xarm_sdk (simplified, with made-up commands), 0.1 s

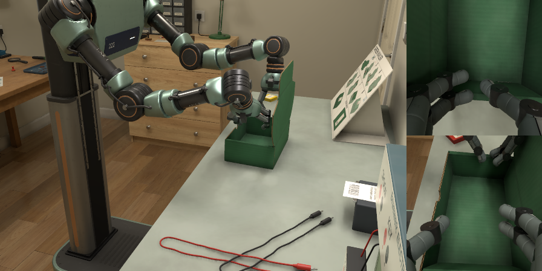R 607 -81 119, 3 71 -70, 99 6 10, 60, tips 0 -39 145, 12 38 147, -12 38 147. L 640 77 88, 4 -23 -97, -100 2 -4, 10, tips 0 16 146, 12 -15 146, -12 -8 140. Base. Camera 873 -1244 601, -31 86 -41, 94 34 0
right.set_servo_cartesian([607.3, -81.3, 119.1, 171.9, -44.9, 99.1])
right.set_gripper_position(405)
right.move_thumb(0.0, -39.1, 145.4)
right.move_index(11.5, 38.1, 146.7)
right.move_middle(-11.5, 38.2, 147.0)
left.set_servo_cartesian([639.6, 77.1, 87.7, -177.4, -13.2, -91.9])
left.set_gripper_position(69)
left.move_thumb(0.0, 15.8, 145.7)
left.move_index(11.5, -14.9, 146.4)
left.move_middle(-11.5, -8.2, 139.8)
base.move(0.0, 0.0, 0.0)

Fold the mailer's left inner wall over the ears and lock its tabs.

right.set_servo_cartesian([609.7, -80.5, 118.1, 172.1, -44.8, 98.9])
right.set_gripper_position(409)
right.move_thumb(0.0, -39.7, 145.2)
right.move_index(11.5, 37.9, 147.3)
right.move_middle(-11.5, 38.1, 147.1)
left.set_servo_cartesian([631.1, 79.1, 60.4, -180.2, -13.8, -91.0])
left.set_gripper_position(119)
left.move_thumb(0.0, 15.7, 145.7)
left.move_index(11.5, -14.6, 146.3)
left.move_middle(-11.5, -23.0, 151.8)
base.move(-0.2, 0.0, 0.0)
